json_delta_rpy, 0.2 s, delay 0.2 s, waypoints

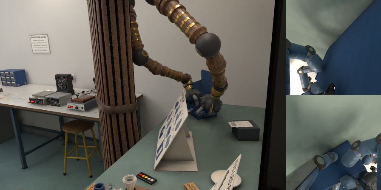R 424 -236 39, 6 55 -83, -10 83 54, 14, tips 0 1 178, 34 0 132, 0 35 132, -105 2 178. L 402 -191 39, -8 -71 -70, 40 62 -68, 16, tips 0 1 179, 35 0 132, 0 -35 132, -34 0 132. Base. Camera -517 -1513 629, 35 90 -27, 92 -38 -5

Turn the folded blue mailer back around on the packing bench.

{"right": {"position": {"x": -5.2, "y": 1.4, "z": -0.9}, "rotation": {"roll": 0.1, "pitch": -0.1, "yaw": 0.8}, "thumb": {"thumb_x": 0.0, "thumb_y": 0.8, "thumb_z": -1.0}, "index": {"index_x": -0.9, "index_y": 0.0, "index_z": 0.1}, "middle": {"middle_x": -0.1, "middle_y": -0.3, "middle_z": 0.2}, "ring": {"ring_x": 12.9, "ring_y": -7.3, "ring_z": 3.0}}, "left": {"position": {"x": 0.8, "y": -2.7, "z": 0.0}, "rotation": {"roll": 0.0, "pitch": 0.1, "yaw": -1.0}, "thumb": {"thumb_x": 0.0, "thumb_y": -1.0, "thumb_z": -1.0}, "index": {"index_x": -5.1, "index_y": 1.2, "index_z": -1.8}, "middle": {"middle_x": 0.0, "middle_y": 0.1, "middle_z": -0.2}, "ring": {"ring_x": -0.1, "ring_y": 0.0, "ring_z": -0.1}}, "base": {"forward": 0.0, "left": 0.1, "turn_left": 0.0}}
